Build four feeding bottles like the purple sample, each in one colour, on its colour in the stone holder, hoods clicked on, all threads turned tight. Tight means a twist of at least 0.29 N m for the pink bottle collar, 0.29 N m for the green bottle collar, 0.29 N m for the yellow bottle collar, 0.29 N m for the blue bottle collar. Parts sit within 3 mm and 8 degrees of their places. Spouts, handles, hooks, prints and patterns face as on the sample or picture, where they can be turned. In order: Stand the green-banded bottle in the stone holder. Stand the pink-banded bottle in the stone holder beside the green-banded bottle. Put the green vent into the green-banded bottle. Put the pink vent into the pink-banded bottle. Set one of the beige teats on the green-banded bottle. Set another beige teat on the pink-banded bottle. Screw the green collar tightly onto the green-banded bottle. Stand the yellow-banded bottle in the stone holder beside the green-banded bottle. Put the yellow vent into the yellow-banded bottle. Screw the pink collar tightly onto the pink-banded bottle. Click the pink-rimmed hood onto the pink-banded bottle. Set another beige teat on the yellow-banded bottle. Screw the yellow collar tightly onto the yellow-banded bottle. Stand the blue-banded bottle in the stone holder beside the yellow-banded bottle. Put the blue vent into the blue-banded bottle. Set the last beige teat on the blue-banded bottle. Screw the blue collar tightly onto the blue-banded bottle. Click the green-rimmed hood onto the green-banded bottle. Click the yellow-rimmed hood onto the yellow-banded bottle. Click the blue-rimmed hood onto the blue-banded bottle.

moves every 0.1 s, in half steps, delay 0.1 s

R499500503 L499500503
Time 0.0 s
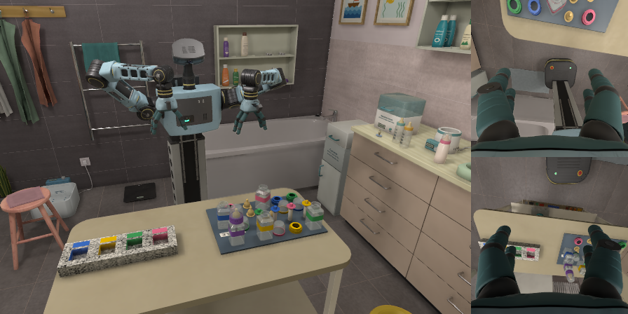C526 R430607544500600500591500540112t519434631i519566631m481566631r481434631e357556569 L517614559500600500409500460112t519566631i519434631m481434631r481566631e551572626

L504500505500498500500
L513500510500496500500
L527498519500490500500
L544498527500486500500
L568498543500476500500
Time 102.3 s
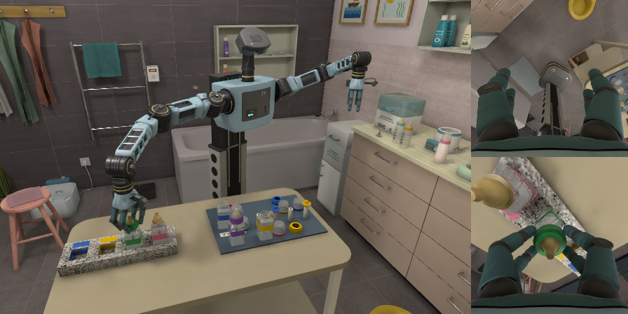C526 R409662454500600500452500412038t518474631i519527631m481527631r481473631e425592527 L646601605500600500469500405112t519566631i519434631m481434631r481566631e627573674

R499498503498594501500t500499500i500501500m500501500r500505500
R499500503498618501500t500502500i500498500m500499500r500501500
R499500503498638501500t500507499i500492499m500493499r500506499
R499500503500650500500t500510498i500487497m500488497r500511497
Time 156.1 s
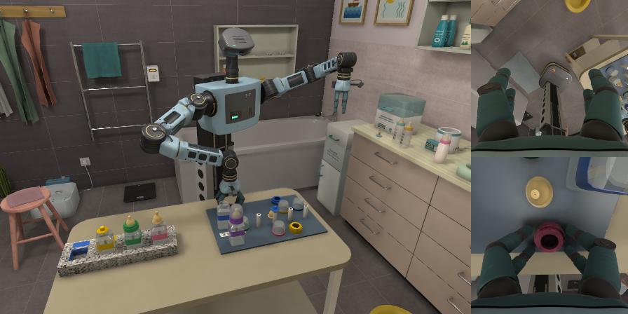C526 R494687513500600500403500475048t518468631i519532631m481532631r481468631e422606509 L627602598500600500469500405112t519566631i519434631m481434631r481566631e607574667

hold
hold
hold
Rt500505500i500495500m500495500r500505500
hold
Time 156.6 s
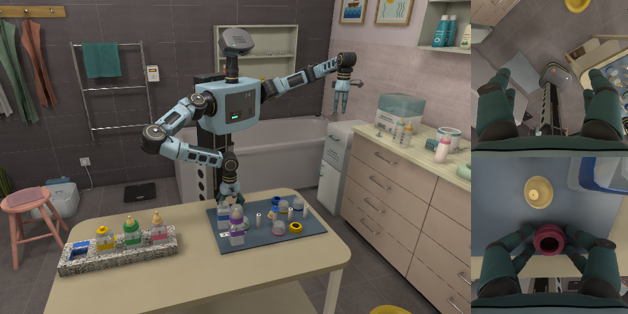C526 R494688513500600500403500475048t518468631i519532631m481532631r481468631e422607510 L627601598500600500469500405112t519566631i519434631m481434631r481566631e607574667

Rt500505500i500495500m500495500r500505500
Rt500506500i500495500m500495500r500506500
Ri500495500m500495500r500506500
Rt500506500i500495500m500495500r500506500
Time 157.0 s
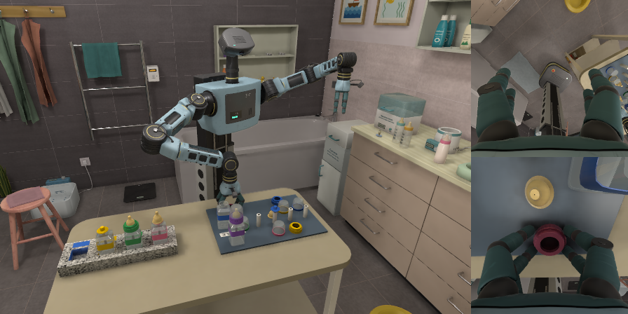C526 R494688513500600500403500475040t518471632i519528631m481527631r481473631e422607510 L627602598500600500469500405112t519566631i519434631m481434631r481566631e607574667

Rt500506500i500494500m500501500r500501500
Rt500503499i500496499m500496499r500505499
Rt500506498i500491498m500490498r500510497
Rt500509497i500486496m500485496r500515496
R498500501t500509497i500486496r500515495
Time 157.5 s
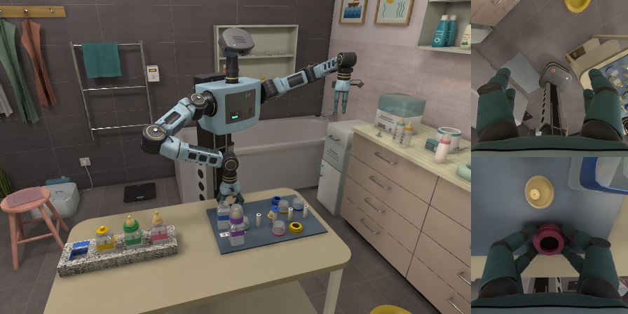C526 R494688513500600500403500475035t518474631i519525631m481525631r481475631e422607510 L627602598500600500469500405112t519566631i519434631m481434631r481566631e607574667

R498494501
R498484501m500486496r500514496
R497464499500498500500i500486496r500513496
R494446496500496500500
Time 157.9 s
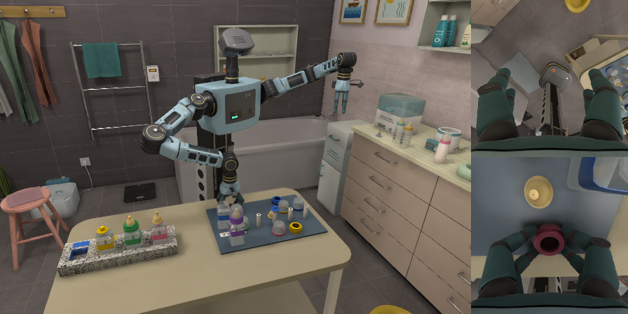C526 R494687513500600500403500475033t519475631i519525631m481524631r481477631e422607510 L627602598500600500469500405112t519566631i519434631m481434631r481566631e607574667

R488422492500492500500
R480402484500488500500
R461386469500476500500
R440378451500464500500
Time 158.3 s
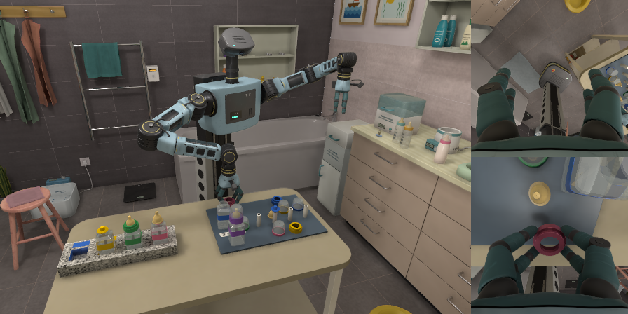C526 R493677512500600500404500471033t519475631i519525631m481524631r481477631e418602511 L627602598500600500469500405112t519566631i519434631m481434631r481566631e607574667

R417388431500448500500
R400406416503436501500
R385430403501426502500
R378446395501420502500
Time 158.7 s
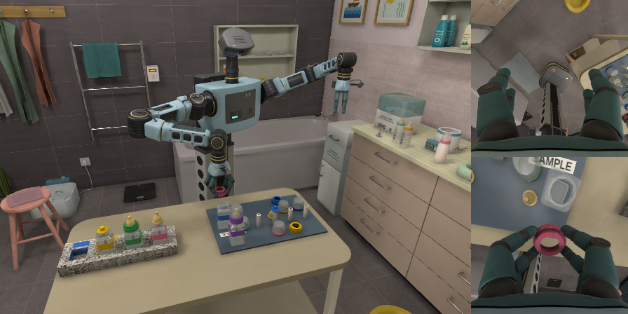C526 R482659503500600500414500450033t519475631i519525631m481524631r481477631e407592518 L627601598500600500469500405112t519566631i519434631m481434631r481566631e607574667

R374458392500418500500
R372464391500418500500e467482544
R372468391500416500500
R373470393498416501500
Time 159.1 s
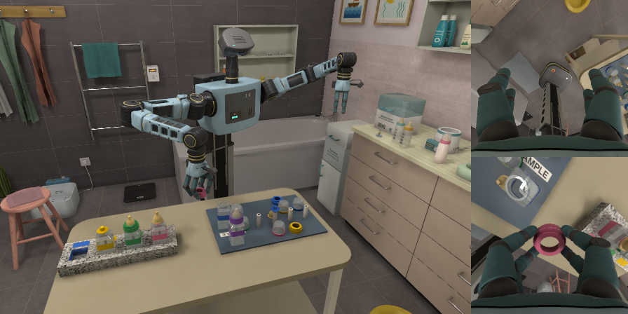C526 R463651486500600501443501418033t519475631i519525631m481524631r481477631e399586528 L627601598500600500469500405112t519566631i519434631m481434631r481566631e607574667

R377474398498420501500
R386478405498426501500
R400488418498436501500
R419498430499446503500
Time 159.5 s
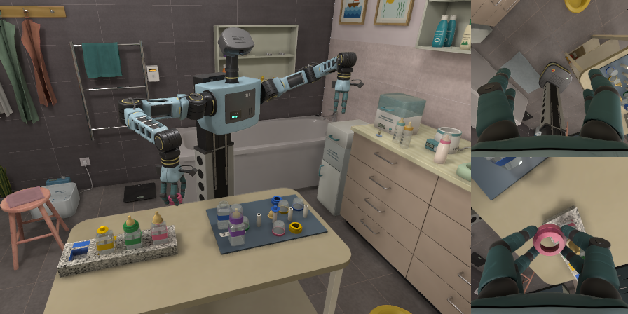C526 R443647469501600501483501401033t519475631i519525631m481524631r481477631e397586530 L627601598500600500469500405112t519566631i519434631m481434631r481566631e607573667

R442508451497460503500
R463514468497474503500
R480514484
R491508495498494501500
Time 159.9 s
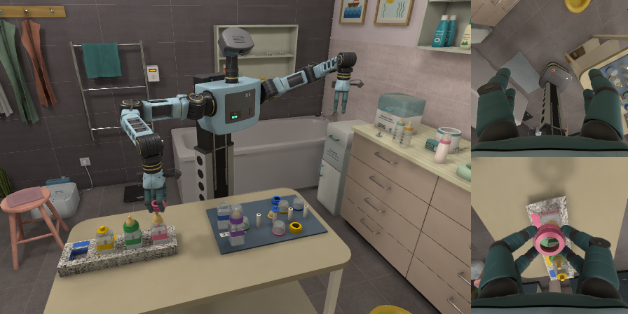C526 R432648460500600501508501400033t519475631i519525631m481524631r481477631e399586529 L627601598500600500469500405112t519566631i519434631m481434631r481566631e607573667

hold
R499500503
hold
hold
hold
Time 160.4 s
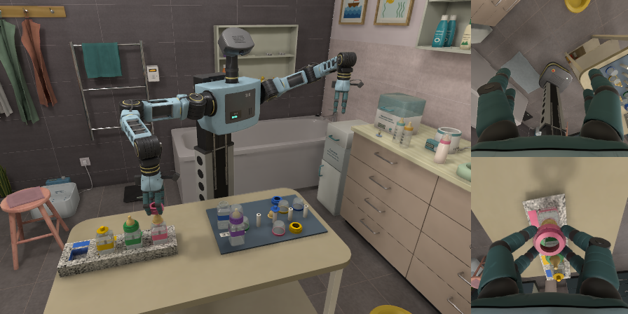C526 R431649459500600500510500401033t519475631i519525631m481524631r481477631e399586528 L627601598500600500469500405112t519566631i519434631m481434631r481566631e607573667

hold
R502498504
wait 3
R497502503500486500500
R497506503500472500500
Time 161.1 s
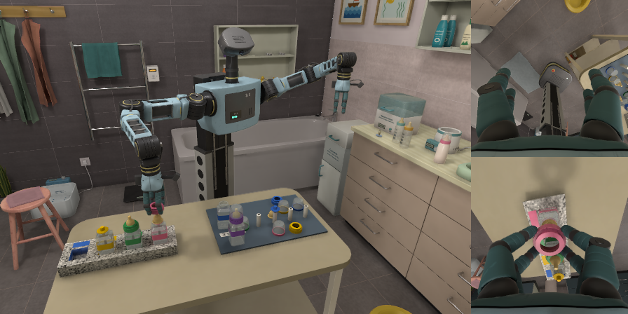C526 R431649459500600500511500401033t519475631i519525631m481524631r481477631e399586528 L627601598500600500469500405112t519566631i519434631m481434631r481566631e607573667

R497516503500472500500
R497524503
R499538503
R499548503
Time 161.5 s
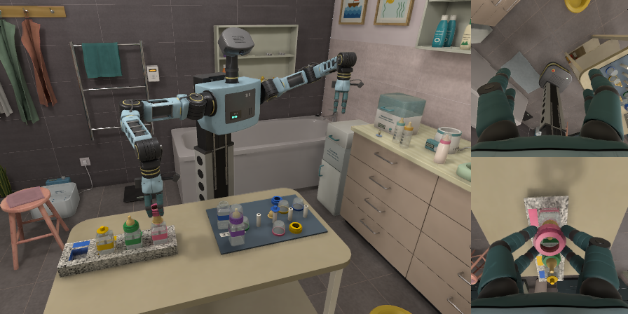C526 R431651459500600500523500403033t519475631i519525631m481524631r481477631e399586528 L627601598500600500469500405112t519566631i519434631m481434631r481566631e607573667

R499550503t500507499i500485495m500485495
R499544503
R499534503
R499524503500502500500
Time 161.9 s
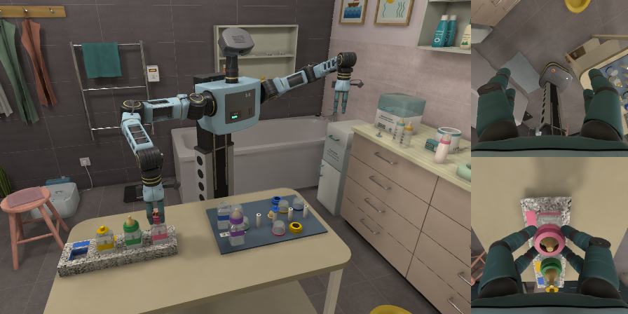C526 R431659459500600500524500403033t519474631i519524631m481524631r481476631e400587527 L627601598500600500469500405112t519566631i519434631m481434631r481566631e607573667

R499514503500516500500i500488496m500487496
R498512501500532500500
R498506501500560500500
R499502503500586500500t500510497i500488497m500488497
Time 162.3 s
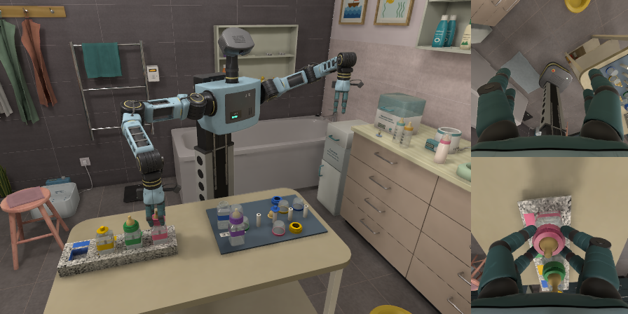C526 R431661459500600500514500401033t519474631i519523630m481523630r481476631e400587527 L627602598500600500469500405112t519566631i519434631m481434631r481566631e607573667

R500502504500616500500e498506501
R500502504500636500500
R500502504500650500500
R499502503500656500500
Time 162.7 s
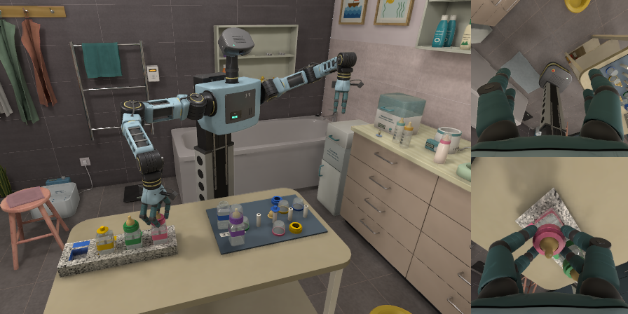C526 R431661460500600500455500411033t519475631i519524631m481524631r481476631e400588527 L627602598500600500469500405112t519566631i519434631m481434631r481566631e607574667

R499502503500660500500
R502502504500660500500
R502502504500660500500
R501502502500660500500
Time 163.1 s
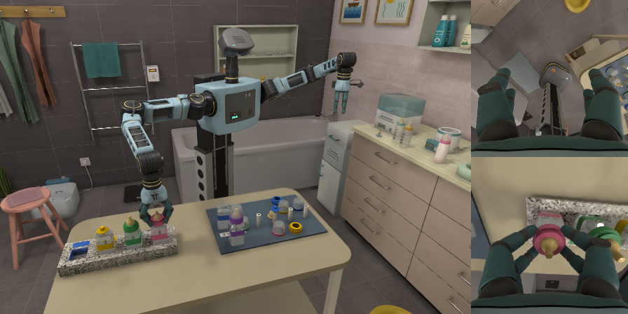C526 R431662460500600500403500476033t519475631i519524631m481524631r481476631e400587527 L627601598500600500469500405112t519566631i519434631m481434631r481566631e607574667

R501502502500660500500e498504501
R501502502500660500500
R501502502500660500500t499508498
R500502500500660500500
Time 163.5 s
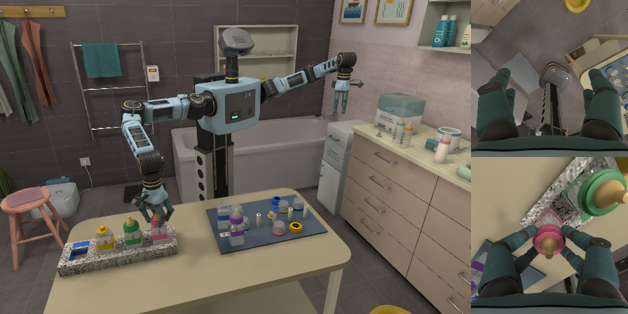C526 R431662460500600500418500558033t519475631i519524631m481524631r481476631e400587527 L627601598500600500469500405112t519566631i519434631m481434631r481566631e607574667

R500502500500660500500
R500502500500660500500
R498502501500660500500
R498502501500660500500
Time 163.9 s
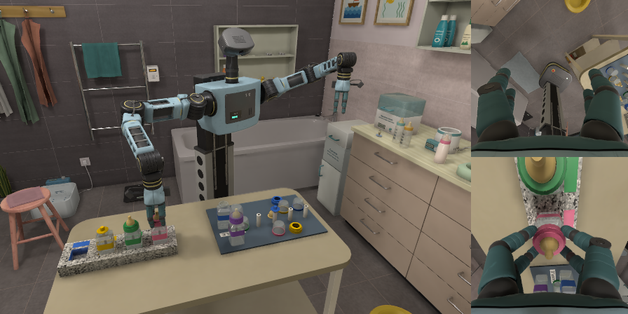C526 R431662460500600500491500600033t519475631i519524631m481524631r481476631e400587527 L627601598500600500469500405112t519566631i519434631m481434631r481566631e607574667

R498502501501660502500e501504497
R498502501501658502500i500486496
R498502501500658500500
R498502501500660500500
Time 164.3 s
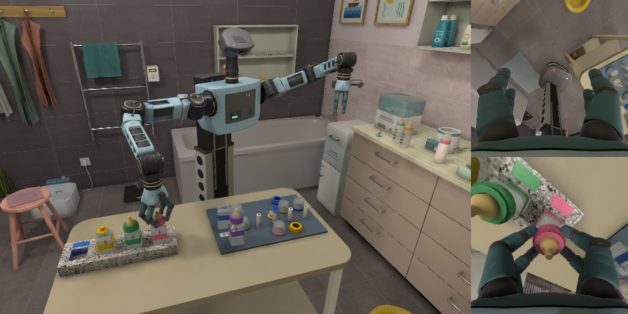C526 R431662459500600500570500572033t519475631i519524631m481524631r481476631e400587527 L627602598500600500469500405112t519566631i519434631m481434631r481566631e607574667

R496502502500660500500
R496502502500658500500
R497502503500650500500e499506498
R499502503500636500500
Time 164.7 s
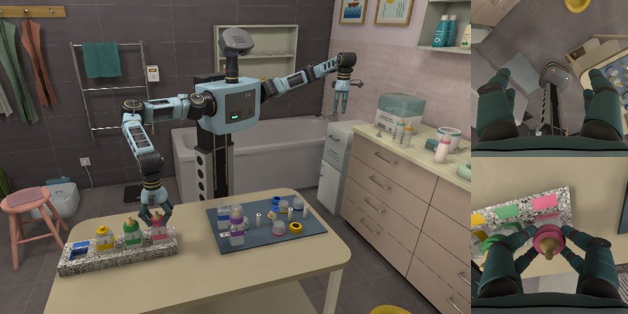C526 R431662459500600500600500495033t519475631i519524631m481524631r481476631e400587527 L627601598500600500469500405112t519566631i519434631m481434631r481566631e607574667

R499502503500612500500
R499502503500586500500
R499502503500556500500
hold
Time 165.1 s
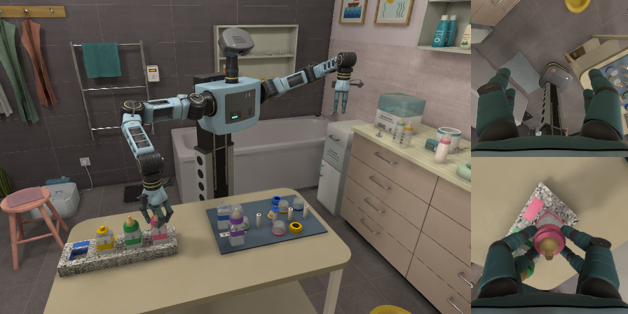C526 R431662459500600500579500439033t519475631i519524631m481524631r481476631e400587527 L627601598500600500469500405112t519566631i519434631m481434631r481566631e607574667

hold
hold
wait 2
R499500503502498499500t500504499i500493498m500493498r500507498
R499500503502492499500t500499500i500499500m500499500r500499500
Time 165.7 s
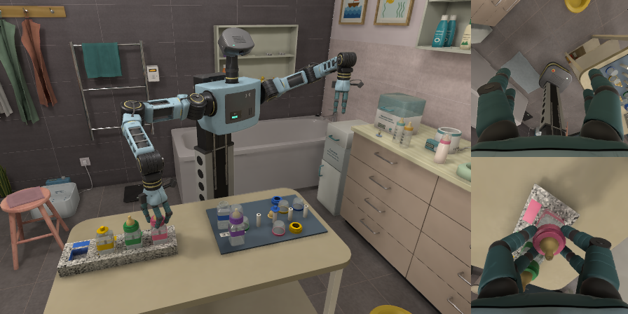C526 R431662459500600500574500433033t519475631i519524631m481524631r481476631e400587527 L627601598500600500469500405112t519566631i519434631m481434631r481566631e607574667

R499498503500484500500t500498500i500502500m500502500r500498500
R499498503500470500500t500496500i500504500m500504500r500496500
R499498503500446500500t500494500i500507500m500508500r500493500
R499496503500418500500i500507500m500508500r500493500
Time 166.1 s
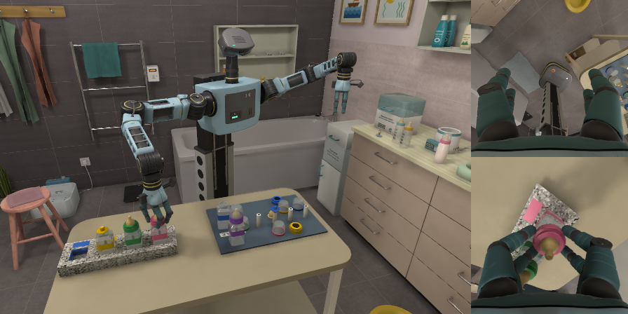C526 R431662459500600500578500438038t519472631i519527631m481526631r481474631e400587527 L627601598500600500469500405112t519566631i519434631m481434631r481566631e607574667

R501496502500388500500i500504500m500505500r500495500
R502496504500366500500r500498500
R502498504500352500500
R499498503500346500500
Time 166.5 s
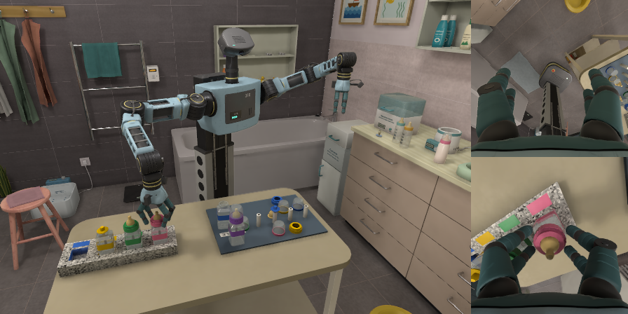C526 R431662459500600500599500486049t519467631i519532631m481532631r481468631e400587527 L627601598500600500469500405112t519566631i519434631m481434631r481566631e607574667

R499498503500344500500e499506498
R498498501500344500500
R501498502500342500500
R499500503500342500500
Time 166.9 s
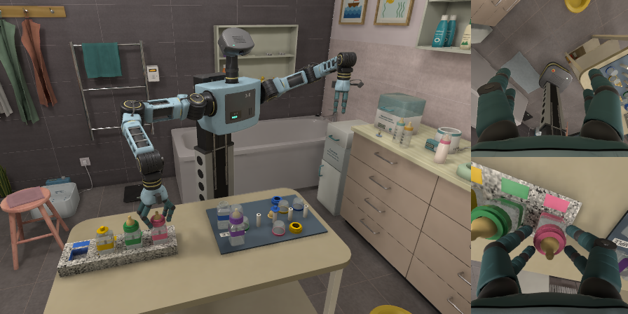C526 R431662459500600500577500564049t519467631i519532631m481532631r481468631e400587527 L627601598500600500469500405112t519566631i519434631m481434631r481566631e607573667

R499500503500342500500
R499498503500344500500
R499498503500344500500
R501498502500344500500
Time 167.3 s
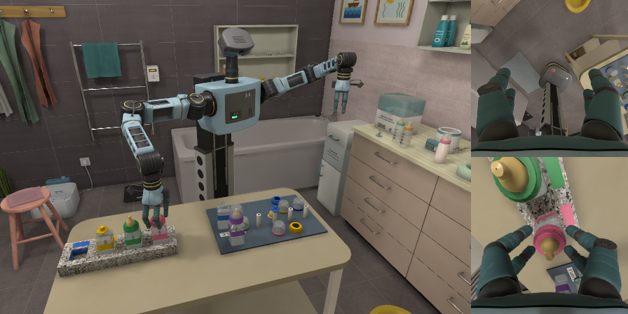C526 R431662460500600500501500600049t519467631i519532631m481533631r481468631e400587527 L627601598500600500469500405112t519566631i519434631m481434631r481566631e607573667

R501498502500342500500e499506498
R501498502499342498500
R499498503499342498500
R499500503500342500500
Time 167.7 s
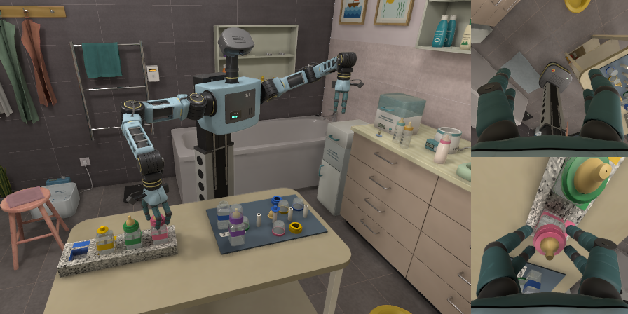C526 R431662459500600500426500567049t519467631i519532631m481533631r481468631e400588527 L627601598500600500469500405112t519566631i519434631m481434631r481566631e607573667

R499500503500344500500
R499498503500344500500
R499498503500344500500
R499498503500342500500
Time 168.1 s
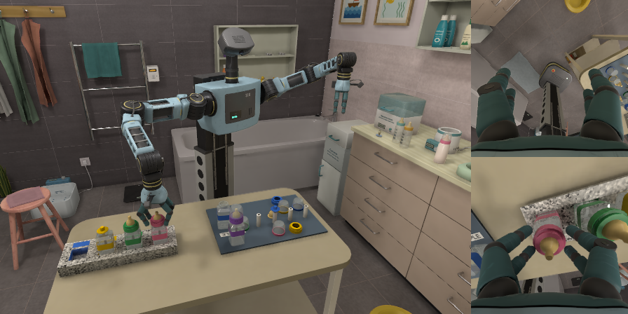C526 R431662460500600500401500488049t519467631i519532631m481533631r481468631e400587527 L627601598500600500469500405112t519566631i519434631m481434631r481566631e607573667

R501498502500342500500e498506501
R500498500500344500500
R500498500500350500500
R499500503502360499500
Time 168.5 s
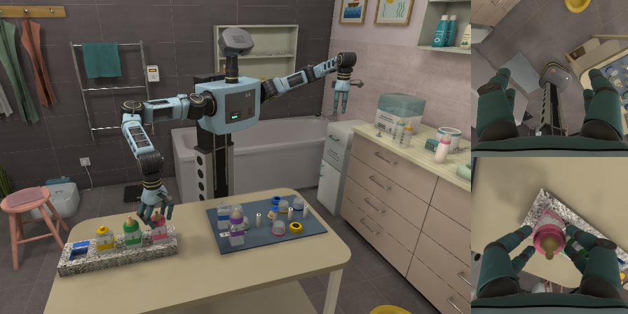C526 R431662460500600500444500417049t519467631i519532631m481533631r481468631e400588527 L627601598500600500469500405112t519566631i519434631m481434631r481566631e607573667

R499500503502382499500
R499500503500406500500
R499498503500440500500
hold
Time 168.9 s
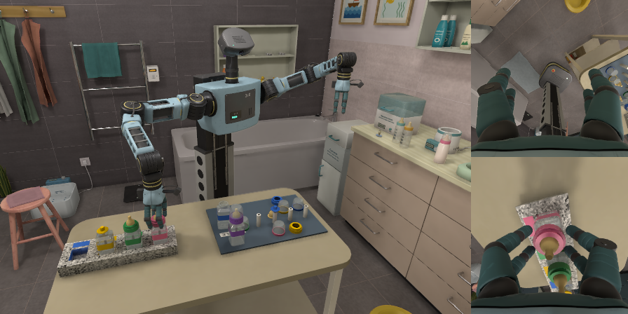C526 R431662459500600500510500400049t519467631i519532631m481533631r481468631e400588527 L627601598500600500469500405112t519566631i519434631m481434631r481566631e607573667

hold
hold
hold
hold
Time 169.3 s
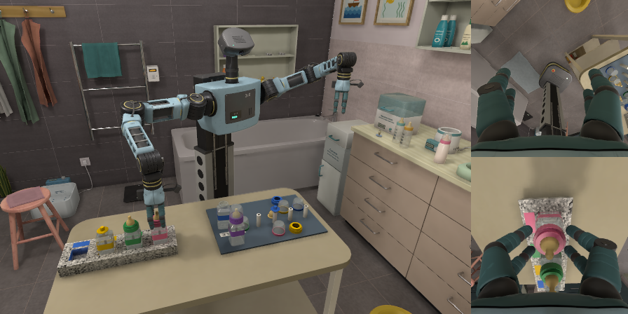C526 R431662460500600500523500403049t519467631i519532631m481533631r481468631e400588527 L627601598500600500469500405112t519566631i519434631m481434631r481566631e607574667

R501500502500504500500t500505500i500495500m500495500r500505500
R501502502500508500500
R501502502500514500500
R499502503499524498500t500504500i500496500m500495500r500505500
R499500503499542498500t500504500i500496500r500505500
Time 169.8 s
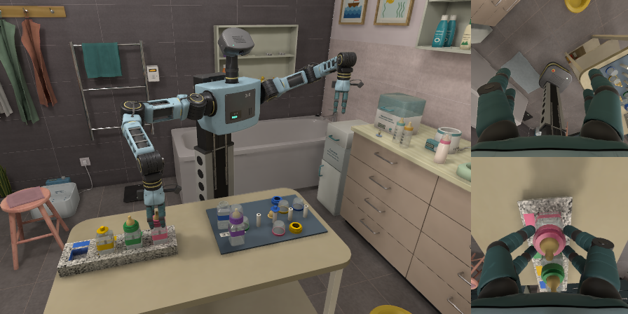C526 R431662460500600500519501402040t519472631i519528631m481528631r481472631e400588527 L627601598500600500469500405112t519566631i519434631m481434631r481566631e607574667

R499500503500566500500t500504500i500496500m500496500
R501500502500594500500t500501500i500501500m500501500r500499500
R501500502500618500500t500502500i500495499m500495499r500505499
R501500502500638500500t500505499i500490498m500490498r500510498
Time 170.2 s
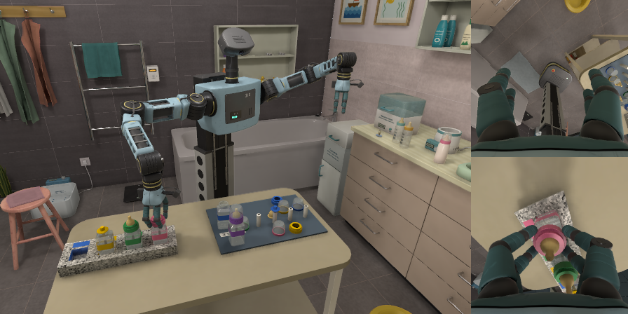C526 R431662460500600501482501402036t519475631i519527631m481527631r481474631e400587527 L627601598500600500469500405112t519566631i519434631m481434631r481566631e607574667

R501500502498650501500t500508498i500486496m500486496r500514496e499504498
R501500502498658501500m500487497
R501498502498662501500
R499498503500662500500i500488497
